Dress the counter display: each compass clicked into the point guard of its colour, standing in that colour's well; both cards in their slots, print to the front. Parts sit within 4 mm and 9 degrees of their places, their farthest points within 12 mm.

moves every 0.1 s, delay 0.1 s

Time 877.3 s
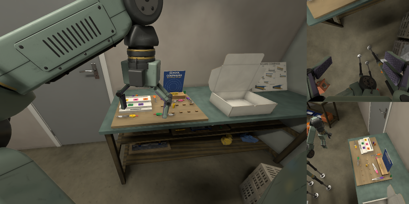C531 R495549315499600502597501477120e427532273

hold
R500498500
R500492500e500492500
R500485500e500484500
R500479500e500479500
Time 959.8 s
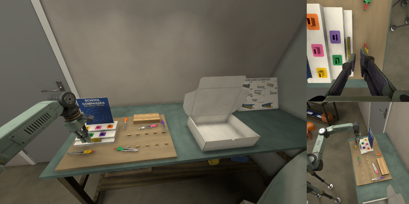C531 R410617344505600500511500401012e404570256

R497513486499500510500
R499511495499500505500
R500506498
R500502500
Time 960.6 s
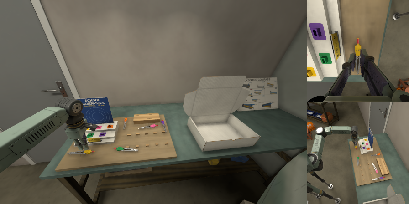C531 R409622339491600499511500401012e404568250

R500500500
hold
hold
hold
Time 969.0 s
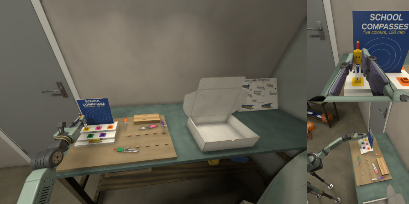C531 R392604369489505599599500511019e420640229

R500502500499500500500
R500505500
R500507500
R499509501
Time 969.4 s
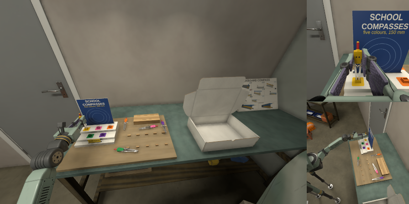C531 R392605369489504599599501511019e420640229

R499511502
R499514502
R499516502
R499502501499500500500
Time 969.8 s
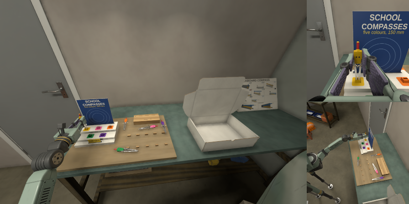C531 R392605369489502599599501511019e421641229

R499501503497500499500
hold
hold
hold
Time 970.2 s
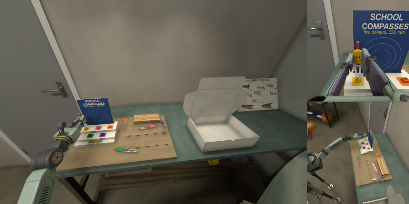C531 R392605369489504599599500511019e420640229

hold
hold
R500502500499500500510
R500502501
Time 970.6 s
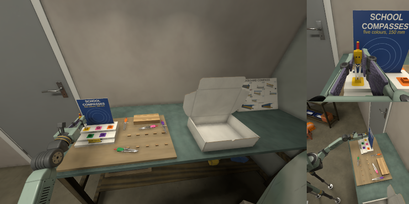C531 R392605369489504599599500511019e421641229

R500501501499500500500
hold
hold
hold
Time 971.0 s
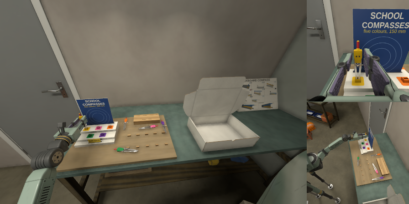C531 R392605369489505599599500511030e420640229

hold
hold
hold
R501501500
hold
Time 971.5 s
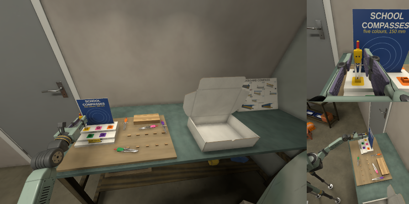C531 R392605369489505599599500511030e420640229

hold
hold
R501498493
R501496486
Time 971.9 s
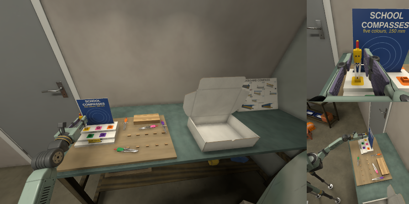C531 R392605369489505599599500511030e421640229

R502495479
R504495477499500501500
R507495478496501503500
R512497482491501506500
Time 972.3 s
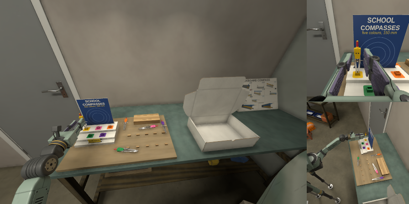C531 R394603360489506599599501511030e423641223

R521499490485502511500
R528502499480503515500
R535504505478504516500e472455506
R541505509478505516500e471450516
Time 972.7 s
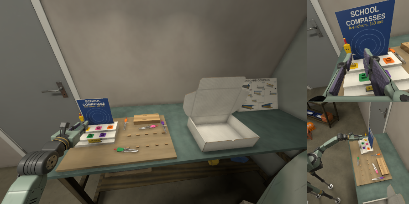C531 R404603357489528595598521505030e417632219

R550506514478507516500e471446529
R554507517478508514500
R557507520478509513500
R558507521479510513500
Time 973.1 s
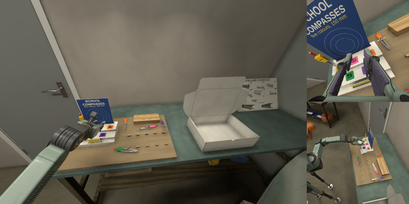C531 R426606363489555583590542484030e405609230

R558508521480510511500
R557508521481510510500
R558507522481511509500
R559507522480513509500
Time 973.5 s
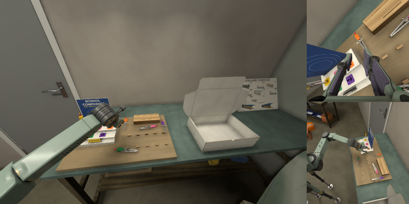C531 R451609372489575565577548458030e403587259

R559508522479514508500
R558509522479514507500
R556510521479515506500
R552510518479516505500e547493557
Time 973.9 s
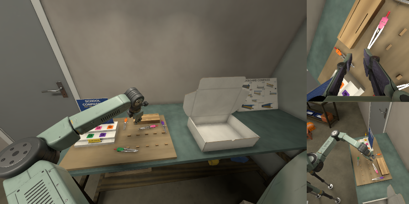C531 R477613382489591540560538429030e417573291

R546510516479517504500
R540512514479518503500
R532513511481517501500
R524514507484513500500
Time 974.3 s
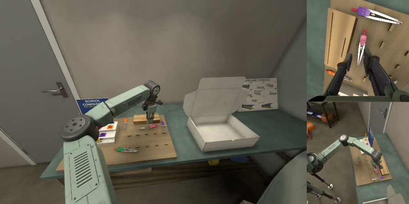C531 R496618388491599511536514408030e439570314

R514513504490509500500
R508513503495505500500
R503507501498502500500
R501502500
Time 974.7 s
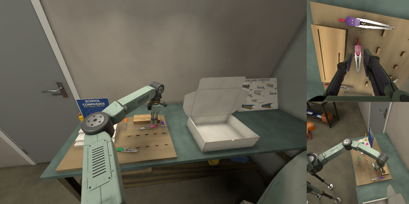C531 R502623390491600498525500403030e450573321

hold
hold
hold
R499506501500499499500
R499513500
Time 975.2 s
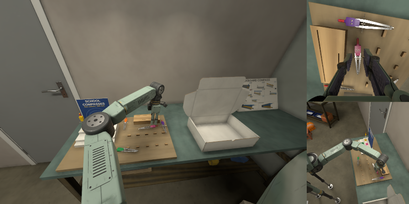C531 R502624390491600498525500403030e451574322

R499520500
R500522500
R500518500
R500512500
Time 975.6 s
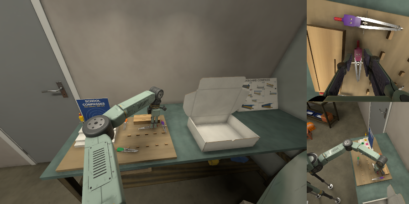C531 R502632390492600498526500403030e450578321

R500506500
hold
hold
R500500500500500500471
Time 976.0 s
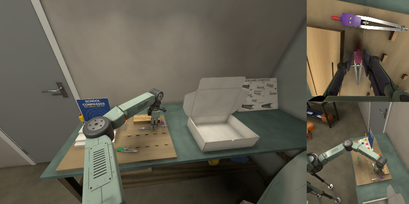C531 R501634390492600498526500403029e449579322

hold
hold
hold
hold
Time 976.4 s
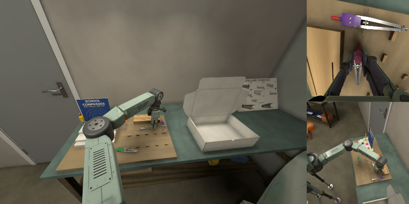C531 R502634390492600498526500403020e449579322

hold
hold
hold
hold
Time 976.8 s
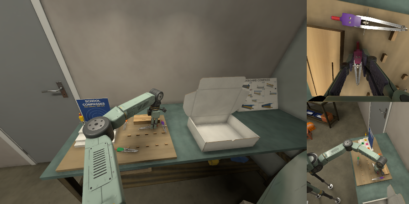C531 R501634390492600498526500403019e449579321

hold
R500494500
R499488500501499500500
R495482497505496500500
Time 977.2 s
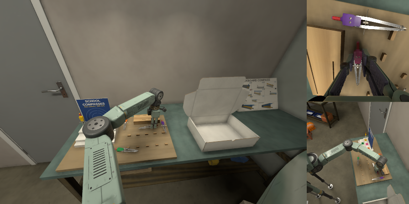C531 R501633390492600498526500403019e449579321

R490480494510492500500
R484480491515488499500
R479482488518485499500e462494471
R472483486520484498500
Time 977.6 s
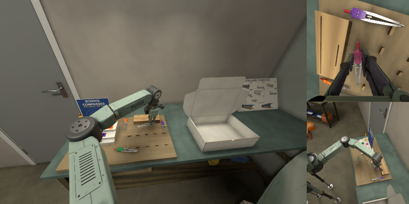C531 R496624387491599515540517410019e441574315

R467482485520484496500
R462481483520484495500
R458480482520484494500
R454480482521485493500e461512442
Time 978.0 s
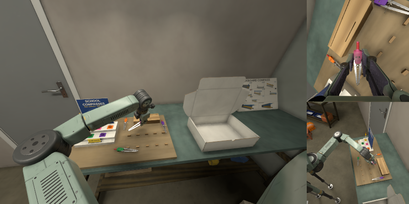C531 R481616380490590543561539431019e422573298

R451481482520486492500e466520440
R449481483520487491500
R448481485520487490500
R448481486521488489500
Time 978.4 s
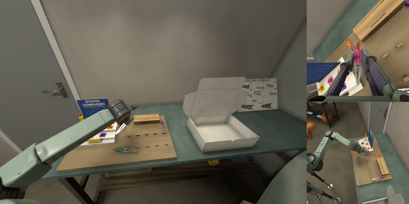C531 R459608372490574567579547460019e406581270

R448481488521489489500
R449482490521490488500
R452484492521491487500
R455486495521492486500
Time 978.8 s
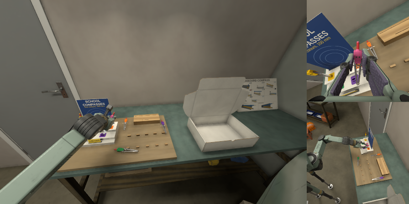C531 R436600367489552585591539488019e403599244

R458487498522493486500
R464490501521495486500
R468493503521495485500
R475496506519497486500
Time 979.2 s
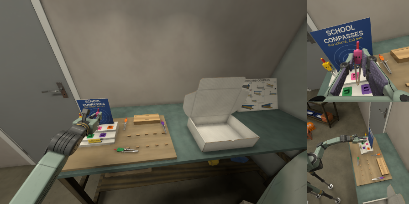C531 R419594367489525596598519506019e409621231

R480499508517498488500
R486502509512499491500
R493505509506499495500
R498504506
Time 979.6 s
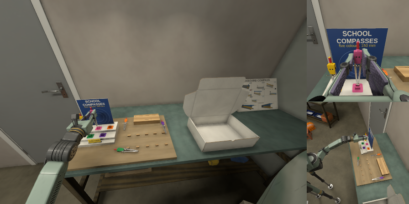C531 R411594370489506599599500511019e418637232

R500501502501500500500
hold
R500500500
hold
R500502500
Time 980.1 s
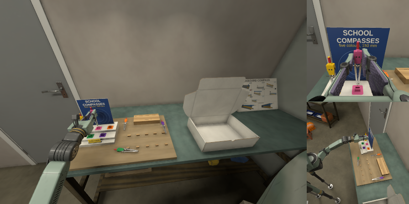C531 R411595371489504599599500511019e419639233

R499504500
R499505500e500500497
R500505500
R500505500
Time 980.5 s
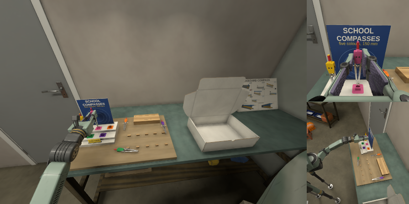C531 R411597371489504599599500511019e419639232

R500505500
R500505500
R500506499
R500506499
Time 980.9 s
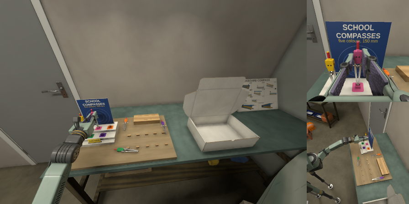C531 R411599371489504599599500511019e420640232

R500505500
R500505501
R500505500
R500505500
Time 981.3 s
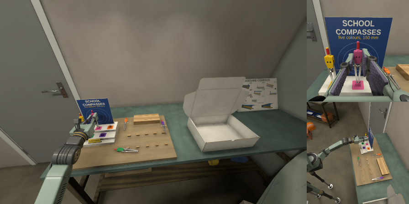C531 R411601371489504599599500511019e421642231

R500505500
R500506500
R500506500
R500505500
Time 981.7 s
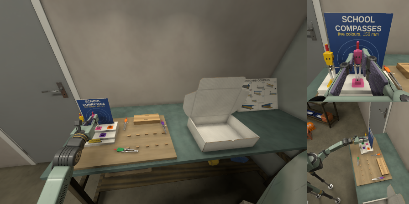C531 R411604371489504599599500511019e422643231

R500505500
R499506500
R499507500
R499509501
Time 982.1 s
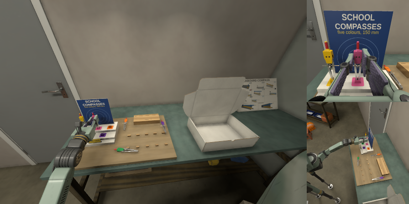C531 R411605371489503599599500511019e423645230

R500512501
R499514502
R499501501500500500500
R499501502497500499500
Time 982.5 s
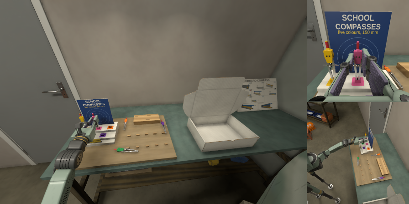C531 R411605371489501599599500511019e425646230

hold
R500502501
hold
hold
